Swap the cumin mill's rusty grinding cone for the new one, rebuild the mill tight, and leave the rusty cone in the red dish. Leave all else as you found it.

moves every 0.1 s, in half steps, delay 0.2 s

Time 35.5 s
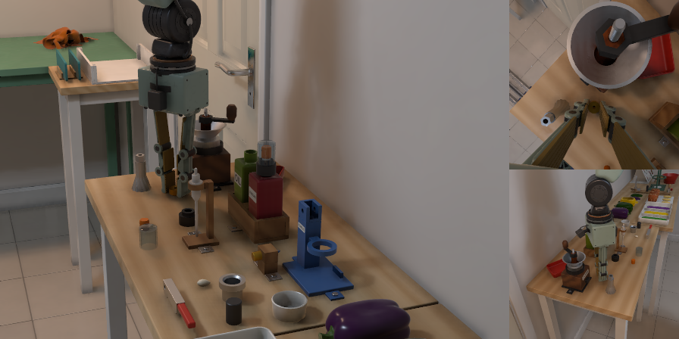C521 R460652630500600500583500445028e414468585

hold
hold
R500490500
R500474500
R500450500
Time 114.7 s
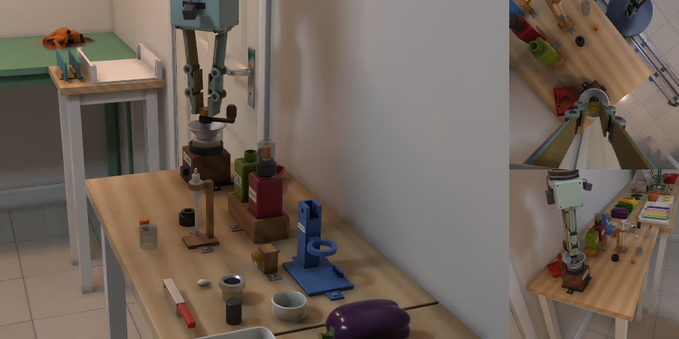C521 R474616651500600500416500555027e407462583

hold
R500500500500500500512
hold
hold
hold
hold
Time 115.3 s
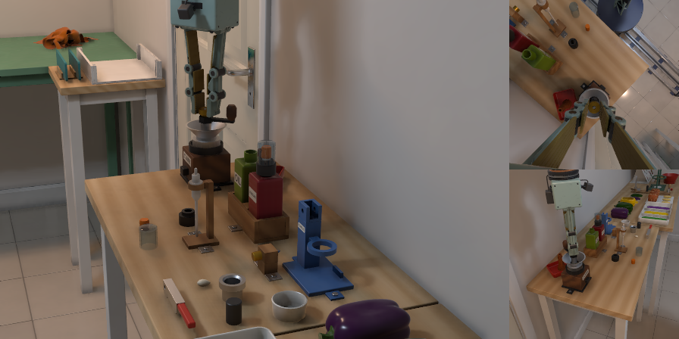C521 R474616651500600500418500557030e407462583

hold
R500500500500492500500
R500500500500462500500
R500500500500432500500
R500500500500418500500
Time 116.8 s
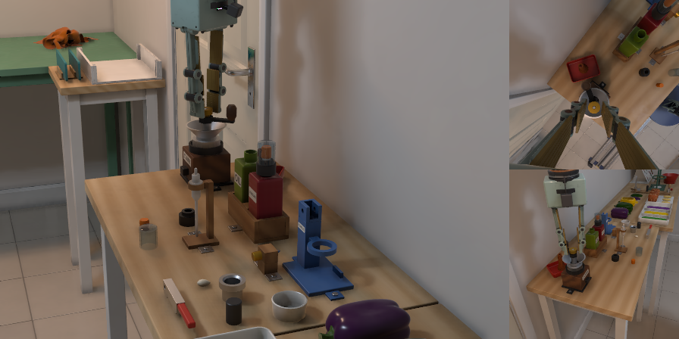C521 R475616651500600500444500417039e407462583

R500500500500416500500
R500500500500418500500
R500500500500418500500
R500500500500416500500
R500500500500416500500
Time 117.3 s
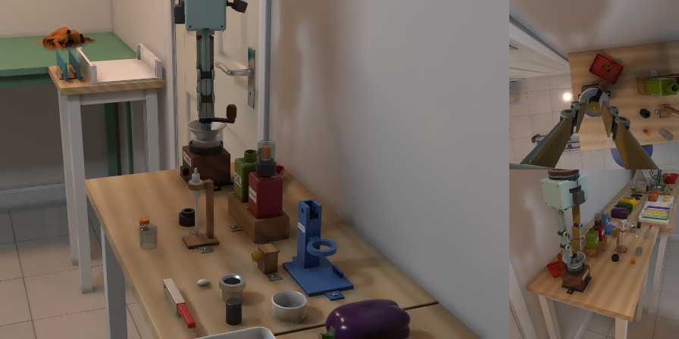C521 R474616651500600500518500402039e407462583

R500500500500416500500
R500500500500416500500
R500500500498418499500
R500500500498418499500
R499500502500416500500
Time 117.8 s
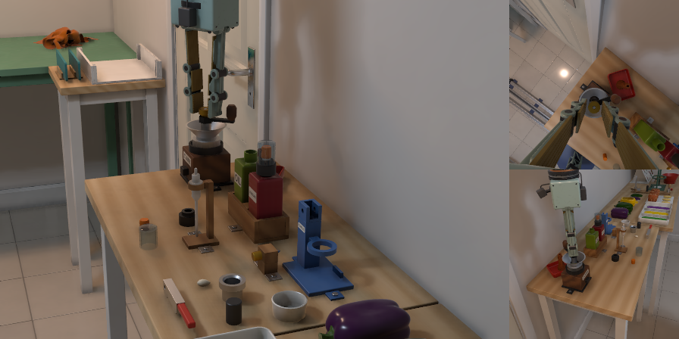C521 R475616651500600500582500443039e407462583

R500500500500416500500
R500500500500418500500
R500500500500418500500
R500500500500416500500
R500500500500416500500
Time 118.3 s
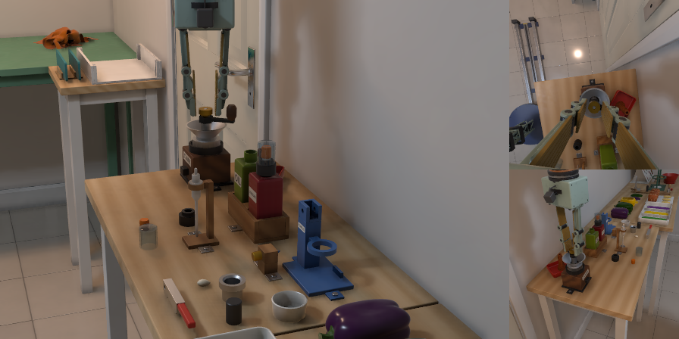C521 R474616651500600500599500516039e407462583

R500500500500416500500
R500500500500424500500
R500500500500448500500
R500500500500474500461
hold
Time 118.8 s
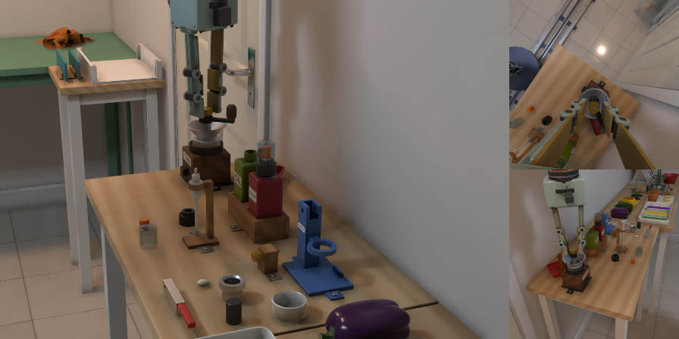C521 R474616651500600500562500578039e407462583

hold
R500500500500500500500
hold
hold
R500500500500508500500
R500500500500538500500
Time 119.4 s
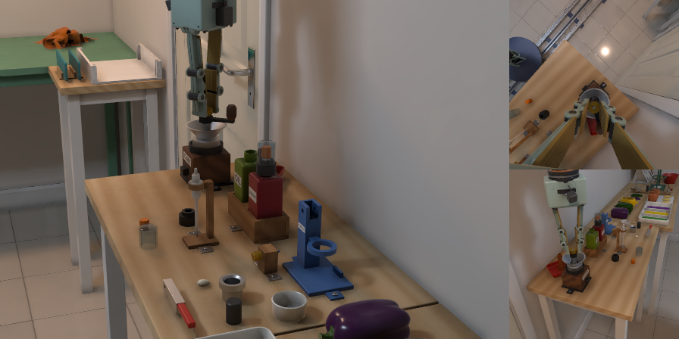C521 R474616651500600500557500582027e407462583

R500500500500568500500
R500500500500582500500
R500500500500582500500
R500500500500582500500
R500500500500582500500
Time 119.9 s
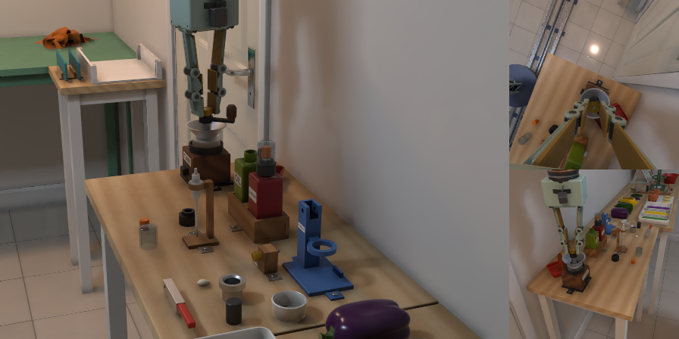C521 R474616651500600500585500552027e407462583

R500500500500582500500
R500500500500582500500
R500500500500582500500
R500500500500584500500
R500500500500584500500
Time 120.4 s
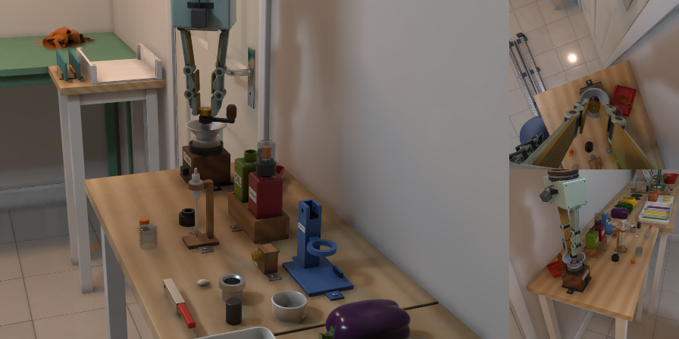C521 R475616651500600500596500472027e407462583

R500500500500582500500
R500500500500582500500
R500500500500584500500
R500500500500584500500
R500500500500582500500
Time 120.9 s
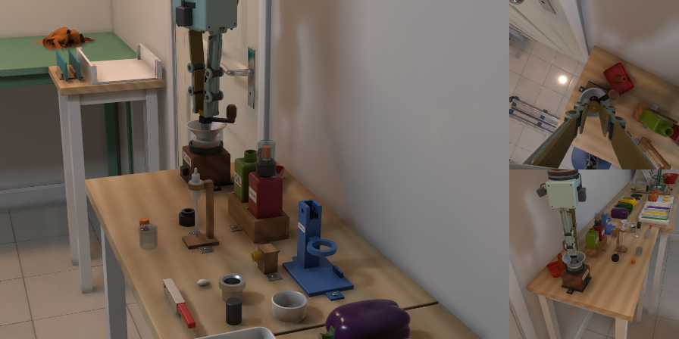C521 R475616651500600500556500417027e407462583

R500500500500582500500
R500500500500582500500
R500500500500582500500
R500500500500582500500
R500500500500584500500
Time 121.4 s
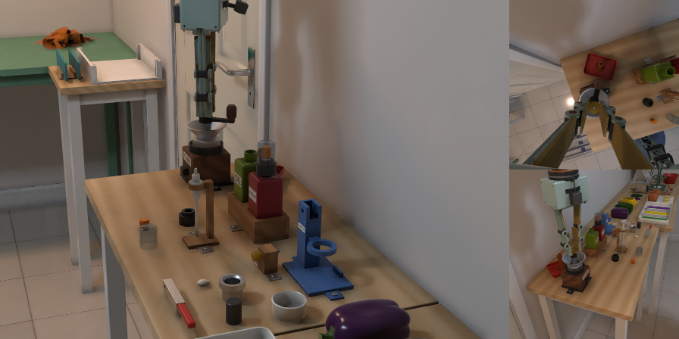C521 R475616651500600500475500403027e407462583

R500500500500584500500
R500500500500582500500
R500500500500568500500
R500500500500546500500
R500500500500526500500
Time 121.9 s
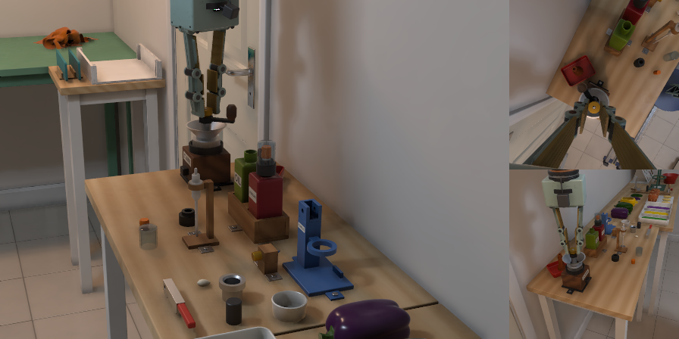C521 R475616651500600500416500446028e407462583

R500500500500512500500
hold
hold
R500500500500504500512
hold
hold
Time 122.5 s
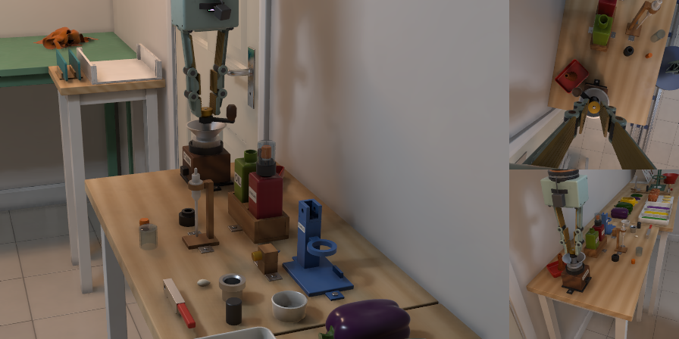C521 R475616651500600500409500459028e407462583

hold
R500498500
R500488500
R500470500500500500507
R500442500
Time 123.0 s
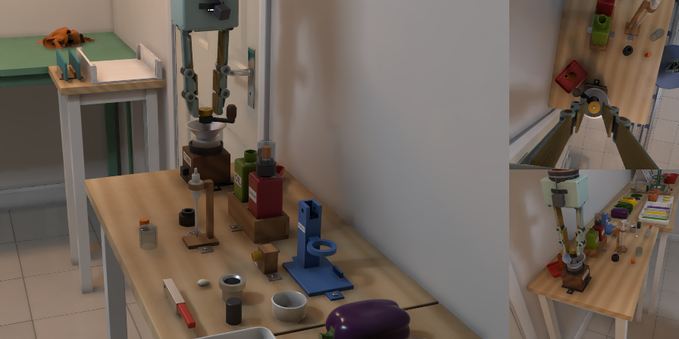C521 R475615651500600500408500461041e407461583

R492422499500500500518
R475410492
R460412486498500499528
R455420483
R457434484499500502515
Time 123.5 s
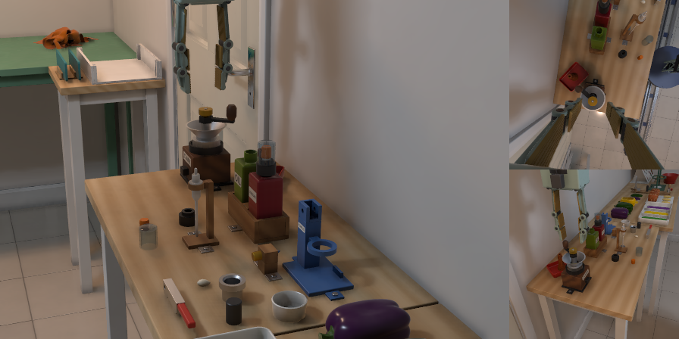C521 R471598650500600501408501461069e399451576

R469456487
R482476492
R493492497
hold
hold
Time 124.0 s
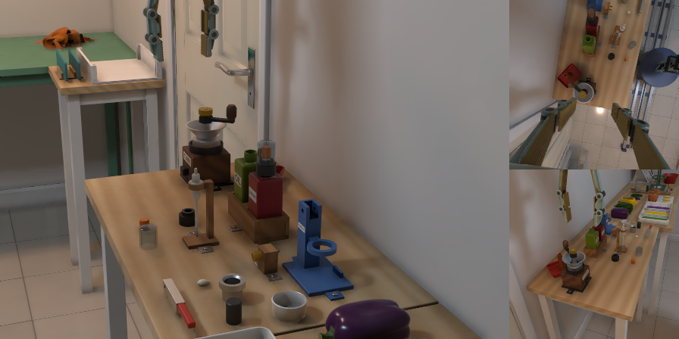C521 R463585647501600501408501461090e391444570

hold
hold
hold
hold
hold
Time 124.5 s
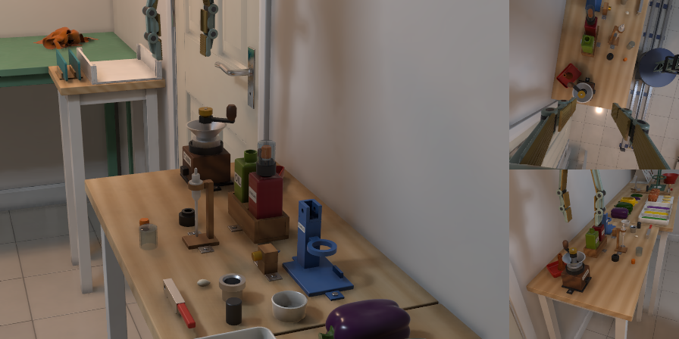C521 R463585647500600500408500461090e392444571

hold
hold
hold
hold
hold
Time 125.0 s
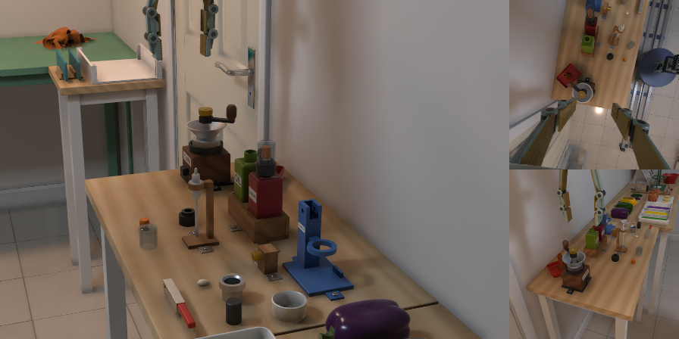C521 R463585647500600500408500461090e392444571

hold
hold
hold
hold
hold
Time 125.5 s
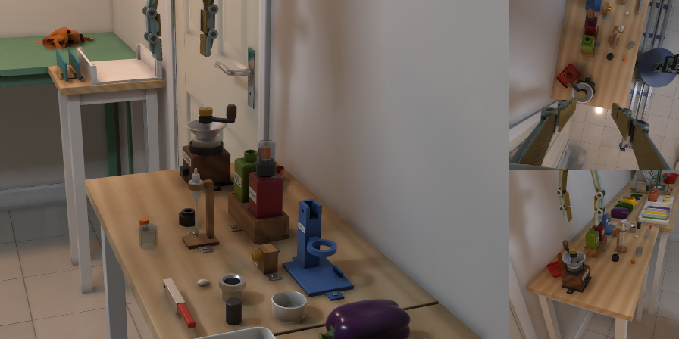C521 R463585647500600500408500461090e392444571

done
